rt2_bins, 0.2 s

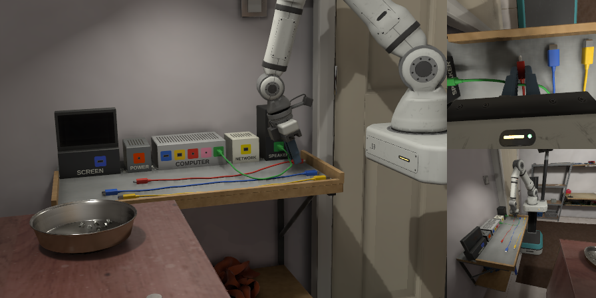R 329 -207 35, -33 0 -94, -1 100 0, 11. Base. Camera 921 1328 442, -23 -95 -22, -97 25 -3

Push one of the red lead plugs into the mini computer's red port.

0 140 149 148 128 128 155 255 128 128 128
